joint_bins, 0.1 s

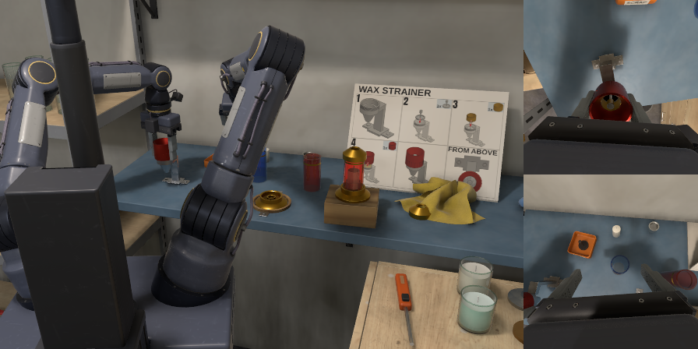R joints 15 16 23 98 134 -44 35, 552 -267 178, 52 -7 -85, -14 -99 0, 110. L joints -15 53 31 66 -41 82 -165, 528 -27 114, 0 0 -100, -56 -83 0, 58. Torso joints 515. Base. Camera -870 -295 681, 91 -1 -42, -2 -100 -3

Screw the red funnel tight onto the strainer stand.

128 128 128 128 128 128 128 254 128 128 128 128 128 128 128 169 128 128 128 128
